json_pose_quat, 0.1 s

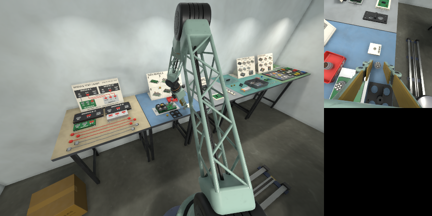R 801 -407 909, 2 -47 -88, -100 -5 1, 44. Camera 58 174 1594, 72 -32 -62, -41 -91 0
{"arm": {"position": [0.801, -0.407, 0.909], "rotation": [0.170, 0.705, -0.667, 0.173], "gripper": 0.044}}

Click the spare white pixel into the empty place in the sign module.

{"arm": {"position": [0.801, -0.411, 0.913], "rotation": [0.112, 0.716, -0.679, 0.117]}}
